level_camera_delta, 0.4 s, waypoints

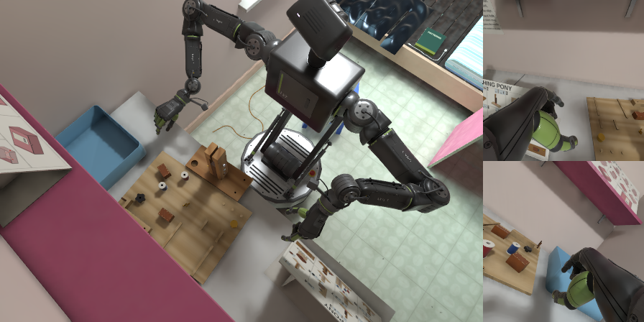R -322 1147 581, -43 78 -44, -52 -62 -59, 25, tips 15 19 125, 15 74 125, 6 44 74, -10 40 66, -21 39 59. L 150 955 154, -56 82 12, 21 0 98, 43, tips 15 -7 124, 16 -87 125, 6 -44 74, -10 -40 66, -21 -39 59. Base. Camera 1261, 1 93 36, 100 -1 0

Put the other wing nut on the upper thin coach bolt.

R350460542534511474500t500500500i500500500m500500500r500500500l500500500 L500500500500500500501t500500500i500500500m500499499r500500500l500500500 B500500500
